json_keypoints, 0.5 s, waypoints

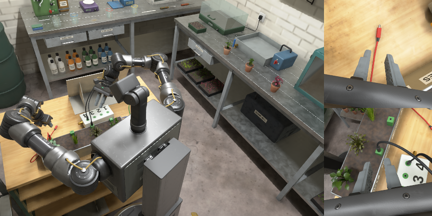R 510 -130 218, -12 64 -76, 98 19 0, 24. L 690 119 96, 16 -31 -94, -87 -49 1, 28. Base. Camera -425 475 1257, 44 -57 -69, -75 -66 7
{"right": {"points": [524.5, -206.2, 308.7, 488.2, -133.8, 217.6, 531.0, -125.4, 217.6]}, "left": {"points": [670.4, 155.7, 208.0, 668.9, 107.0, 95.8, 710.4, 130.4, 95.2]}, "base": [0.0, 0.0, 0.000]}

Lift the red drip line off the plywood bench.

{"right": {"points": [524.4, -205.7, 308.8, 488.1, -133.3, 217.6, 530.9, -125.0, 217.6]}, "left": {"points": [671.6, 153.6, 186.9, 670.1, 105.7, 74.3, 711.8, 128.6, 74.1]}}
